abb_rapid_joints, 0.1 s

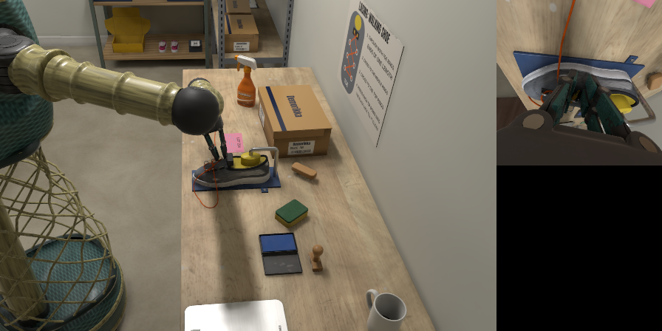R joints 90 64 63 119 -118 -95 -170, 580 -447 80, -3 -53 -85, 77 -55 31, 18. Torso joints 779. Base. Camera -181 -1414 1032, 53 57 -63, 75 -66 4
MoveAbsJ [90.4,64.5,63.1,119.5,-118.3,-95.5,-170.2], vmax, fine, tool0;
g_MoveTo 17.9;
Set_torso [779.2];
Set_base [0.0,0.0,0.0];

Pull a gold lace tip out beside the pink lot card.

MoveAbsJ [90.3,64.5,63.1,119.4,-118.4,-95.3,-170.3], vmax, fine, tool0;
g_MoveTo 18.2;
